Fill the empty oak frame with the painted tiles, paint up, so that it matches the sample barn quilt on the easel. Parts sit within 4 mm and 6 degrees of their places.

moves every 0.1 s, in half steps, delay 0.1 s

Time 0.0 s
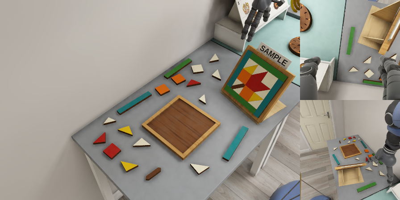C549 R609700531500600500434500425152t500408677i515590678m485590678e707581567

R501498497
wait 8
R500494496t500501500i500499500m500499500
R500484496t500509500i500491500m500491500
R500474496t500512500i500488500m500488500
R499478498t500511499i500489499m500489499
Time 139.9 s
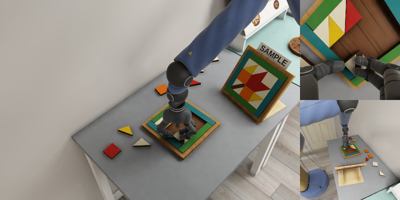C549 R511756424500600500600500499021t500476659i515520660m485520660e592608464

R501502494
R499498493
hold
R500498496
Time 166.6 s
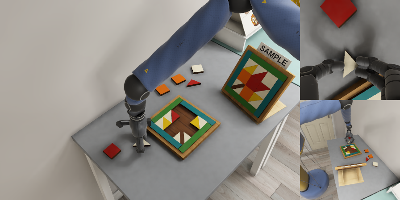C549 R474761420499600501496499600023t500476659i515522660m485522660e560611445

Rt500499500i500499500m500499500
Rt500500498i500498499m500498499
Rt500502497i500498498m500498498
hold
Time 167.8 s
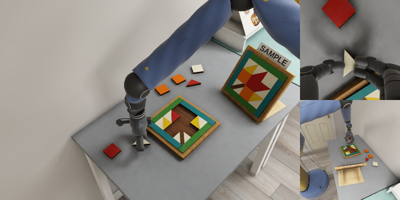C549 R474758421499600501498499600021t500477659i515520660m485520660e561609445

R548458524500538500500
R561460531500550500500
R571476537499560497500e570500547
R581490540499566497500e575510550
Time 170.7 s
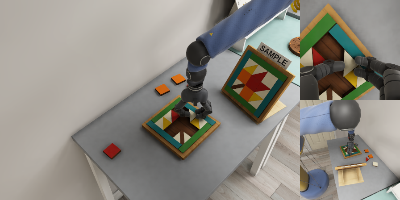C549 R531757452500600501600500498021t500477659i515520660m485520660e622617476

hold
Rt500502499i500498499m500498499
Rt500499500i500499500m500499500
Rt500498500i500502500m500502500
Rt500497500i500503500m500503500
Rt500498500i500504500m500504500
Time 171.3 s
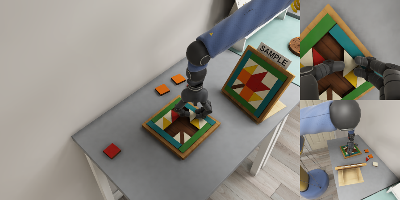C549 R531757452500600501600500498022t500476659i515520660m485520660e622617476

Ri500503500
hold
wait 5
R501486498t500494500i500506500m500506500
R500474500499502502500
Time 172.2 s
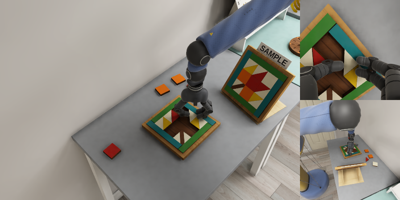C549 R531757452500600501600500498027t500474659i515524660m485524660e622617476

R501466514499512502500
R505464532500524500500
R507474554501538498500
R506488572501550498500e524508506
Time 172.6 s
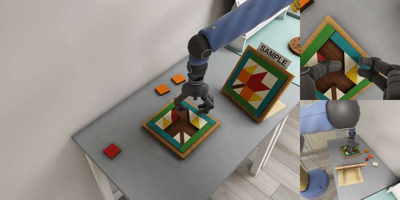C549 R532751456499600501599501489039t500468659i515530660m485530660e626614476

R507496584500558500500e526514507
R508496593500564500500
R510496594503566499500
R510498594503566499500
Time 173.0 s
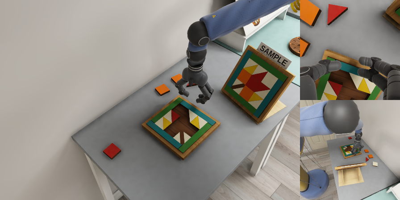C549 R533750474500600500586500448039t500468659i515530660m485530660e632617478

R510502594502566501500
R509506592502564501500e506526506
R508512580503556499500e494522503
R507514566503546499500
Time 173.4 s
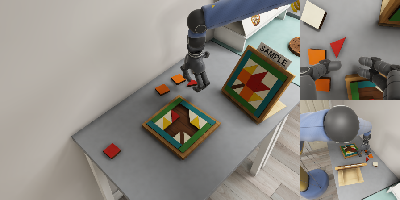C549 R536751496500600500549500413039t500468659i515530660m485530660e635622479

R503512548503534499500
R504508530502522501500
R502502513502512501500
R501498503
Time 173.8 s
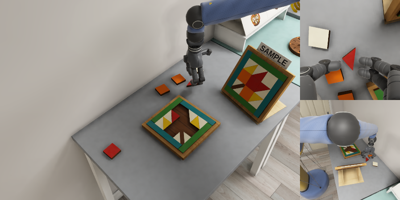C549 R537754508501600500523500403039t500468659i515530660m485530660e634626480

hold
hold
R500508496
R502518496502500501500
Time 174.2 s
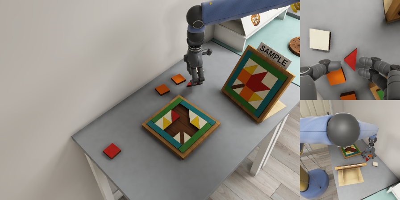C549 R537754508500600501522501402039t500468659i515530660m485530660e634626480

R501524498
R501522498
R500516496
R500508496
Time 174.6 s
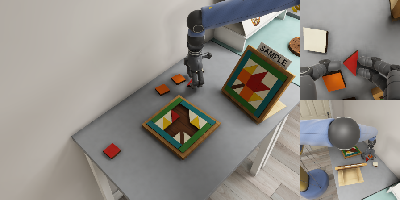C549 R537760508500600501522501402039t500468659i515530660m485530660e634629480

hold
hold
hold
R499498497t500507500i500495500m500495500
hold
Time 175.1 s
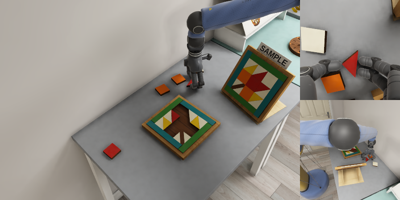C549 R537761508500600501522501402039t500468659i515530660m485530660e634630480

Ri500495500m500495500
Rt500503500i500495500m500495500
Rt500499499i500499499m500498499
Rt500501498i500498499m500498499
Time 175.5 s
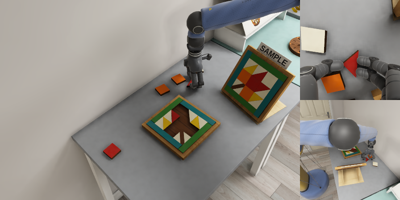C549 R537761508500600501522501402030t500473660i515525661m485525661e634630480

hold
Rt500504498i500497499m500497499
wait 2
R501488498
R500476496500498500500
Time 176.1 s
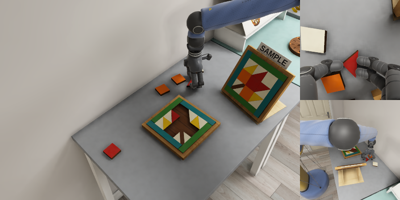C549 R537761508500600501522501402030t500472658i515525660m485525660e634630480

R495466479500488500500
R490460460502476501500
R484456441502462501500e494468494
R482460424500450500500e486464492
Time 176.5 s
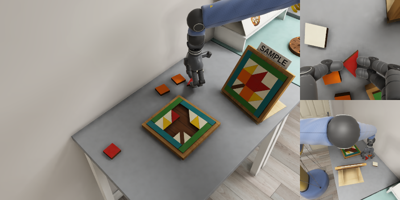C549 R536755504499600502531502405030t500472658i515525660m485525660e635627480

R477474410498442499500
R476490402498436499500
R474498401498434499500
R476498402500434500500e465484492
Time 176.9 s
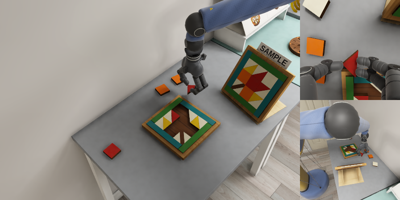C549 R531750486499600502568502427030t500472658i515525660m485525660e632619478

R475498400499434502500e462482490
R475502400497436501500
R479510413498444499500
R484516430498454499500
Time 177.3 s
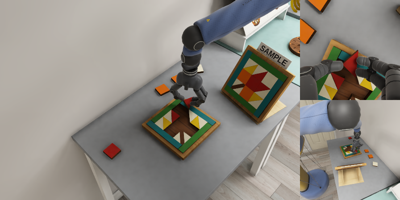C549 R526751464499600501595502469030t500472658i515525660m485525660e623615476

R489514446497464501500
R492508464499478502500
R494502481500488500500
hold
